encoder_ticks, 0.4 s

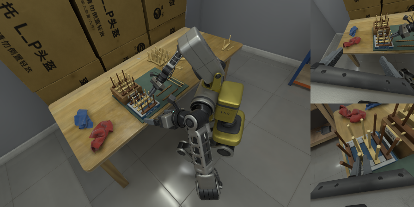R joints 100 37 -99 121 -117 42 43, 441 28 115, 43 63 -65, 83 -56 1, 7. L joints 113 117 -31 136 -53 91 0, 204 335 347, 85 -16 -50, -37 -86 -36, 110. Torso joints 240. Base. Camera -46 695 912, 38 -56 -74, -89 -43 -13
3182,2465,920,3420,718,2520,2536,7,3337,3377,1694,3600,1446,3080,2044,110,240,0,0,2048

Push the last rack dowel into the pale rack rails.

3174,2462,916,3413,724,2516,2524,0,3335,3375,1695,3599,1445,3080,2045,110,239,0,0,2048
